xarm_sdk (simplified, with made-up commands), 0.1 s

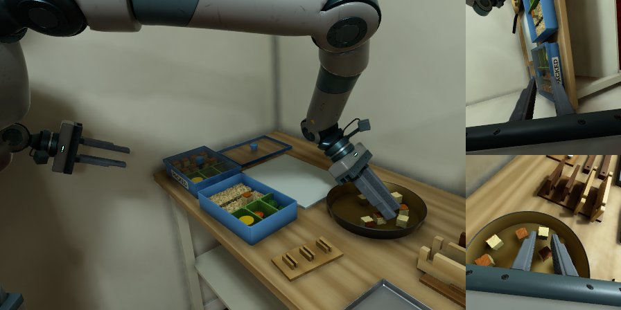R 242 -818 42, -39 -59 -71, -83 55 0, 31. L 375 -138 158, 42 -79 -44, -25 37 -89, 30. Base. Camera -441 -532 512, 91 10 -41, 7 -99 -9
right.set_servo_cartesian([242.3, -818.4, 42.0, 179.7, -45.0, -123.2])
right.set_gripper_position(205)
left.set_servo_cartesian([375.1, -138.5, 157.5, -116.4, -2.3, -150.9])
left.set_gripper_position(199)
base.move(0.0, 0.0, 0.0)

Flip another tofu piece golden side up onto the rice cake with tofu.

right.set_servo_cartesian([234.6, -833.2, 25.4, 179.8, -45.0, -123.9])
left.set_servo_cartesian([375.2, -138.8, 157.4, -116.4, -2.3, -150.9])
